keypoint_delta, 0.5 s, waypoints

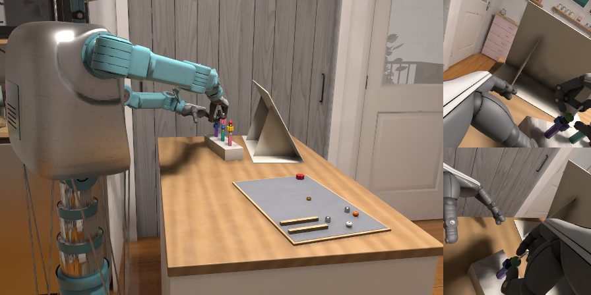R -14 355 1672, -14 98 11, 65 0 76, 12, tips 17 27 107, 18 65 108, 6 44 67. L -56 368 1757, 48 37 -80, -82 -12 -55, 96, tips 15 12 123, 21 -106 124, 4 -106 125. Base. Camera 463, 0 27 96, 100 -2 0

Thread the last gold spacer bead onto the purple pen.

R500473500497500496503500503t500500500i500501500m500500507 L500500500t500500500 B500500500
